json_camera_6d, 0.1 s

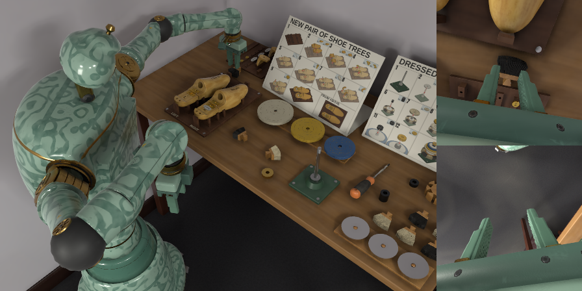R -101 131 1098, 5 70 71, 20 -70 68, 53. L 66 -342 1853, 6 71 70, -71 -46 53, 28. Base. Camera 1982, -6 -71 -71
{"right": {"position": [-0.101, 0.131, 1.098], "rotation": [-0.978, -0.110, 0.179, 0.204, -0.703, 0.681], "gripper": 0.053}, "left": {"position": [0.066, -0.342, 1.853], "rotation": [-0.698, 0.532, -0.478, -0.713, -0.457, 0.532], "gripper": 0.028}, "base": [0.000, 0.000, 0.000]}

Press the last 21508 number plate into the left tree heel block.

{"right": {"position": [-0.098, 0.130, 1.099], "rotation": [-0.978, -0.111, 0.178, 0.204, -0.701, 0.683], "gripper": 0.053}, "left": {"position": [0.067, -0.341, 1.856], "rotation": [-0.699, 0.530, -0.481, -0.713, -0.457, 0.532], "gripper": 0.028}, "base": [0.013, 0.017, 0.000]}
